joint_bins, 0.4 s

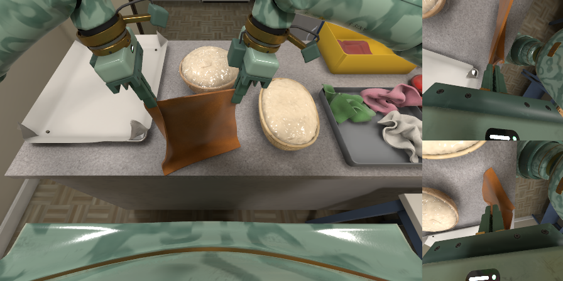R joints 91 30 -76 110 132 -111 24, 404 -56 201, -6 21 -97, -100 -5 5, 3. L joints 78 40 -58 120 141 -130 -135, 382 130 211, -6 -21 -98, -98 -17 9, 3. Torso joints 378. Base. Head 0 60. Camera 119 0 497, 50 0 -87, 0 -100 0

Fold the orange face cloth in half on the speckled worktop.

113 120 128 102 110 130 105 1 109 120 133 105 105 126 106 14 128 128 128 128 128 128
